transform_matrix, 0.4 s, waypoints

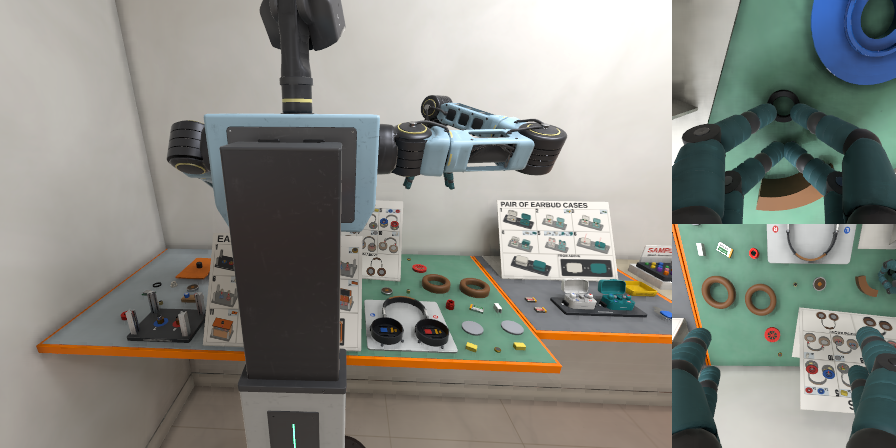R 332 -361 380, 0 0 -100, 0 100 0, 112, tips 19 -66 131, 19 66 131, -19 66 131, -19 -66 131. L 284 -57 17, 0 1 -100, 92 38 0, 10, tips 19 13 130, 19 -14 130, -19 -6 131, -19 6 131. Base. Camera -612 -98 590, 94 2 -35, 3 -100 0
right matrix: -1.000 0.000 -0.002 0.332 0.000 1.000 0.000 -0.361 0.002 0.000 -1.000 0.380; gripper: 0.112; thumb: 0.019 -0.066 0.131; index: 0.019 0.066 0.131; middle: -0.019 0.066 0.131; ring: -0.019 -0.066 0.131
left matrix: -0.382 0.924 0.002 0.284 0.924 0.382 0.006 -0.057 0.005 0.004 -1.000 0.017; gripper: 0.010; thumb: 0.019 0.013 0.130; index: 0.019 -0.014 0.130; middle: -0.019 -0.006 0.131; ring: -0.019 0.006 0.131
base: 0.000 0.000 0.000

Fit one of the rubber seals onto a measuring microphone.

right matrix: -1.000 -0.001 -0.001 0.332 -0.001 1.000 -0.001 -0.361 0.001 -0.001 -1.000 0.379
left matrix: -0.387 0.922 0.002 0.284 0.922 0.387 -0.004 -0.057 -0.005 0.001 -1.000 0.024; gripper: 0.000; thumb: 0.019 0.001 0.125; index: 0.019 0.004 0.122; middle: -0.019 0.012 0.120; ring: -0.019 -0.011 0.121
base: 0.000 0.001 0.000
